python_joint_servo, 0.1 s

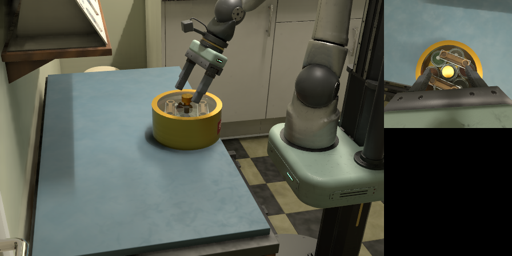R joints -43 -22 -40 140 -16 29 -1, 397 3 957, 48 13 -87, 27 -96 0, 80. Torso joints 394. Base. Camera 638 1080 1452, -20 -86 -48, -98 22 2
arm.servo_j([-0.755, -0.390, -0.691, 2.444, -0.273, 0.499, -0.025])
arm.gripper.move(0.080)
torso.move(0.394)
base.move(0.000, 0.000, 0.000)

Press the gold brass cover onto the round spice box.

arm.servo_j([-0.707, -0.474, -0.603, 2.378, -0.285, 0.655, 0.000])
